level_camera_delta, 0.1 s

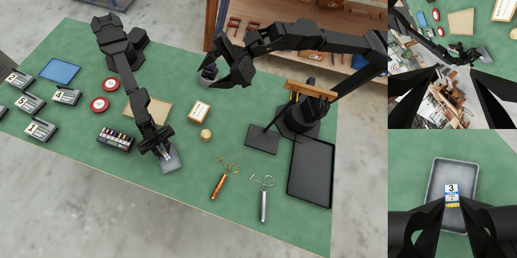R -117 750 214, 25 91 -33, -81 1 -58, 21. L 39 426 347, -76 65 -7, 61 67 -43, 55. Camera 779, 1 92 40, 100 -1 0

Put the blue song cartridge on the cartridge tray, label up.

R502513499500500501490 L500500500500500500500
